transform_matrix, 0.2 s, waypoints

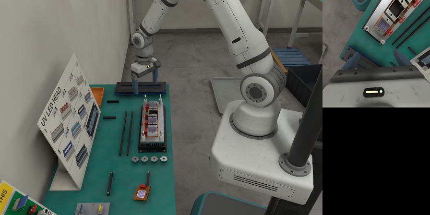R 529 -132 916, 0 -1 -100, 41 91 -1, 102. Base. Camera 86 811 1600, 29 -74 -61, -93 -36 -1
matrix: -0.914 0.406 -0.002 0.529 0.406 0.914 -0.008 -0.132 -0.002 -0.008 -1.000 0.916; gripper: 0.102
base: 0.000 0.000 0.000

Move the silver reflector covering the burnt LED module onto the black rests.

matrix: -0.702 0.713 0.000 0.493 0.713 0.702 0.000 -0.082 0.000 0.000 -1.000 0.916
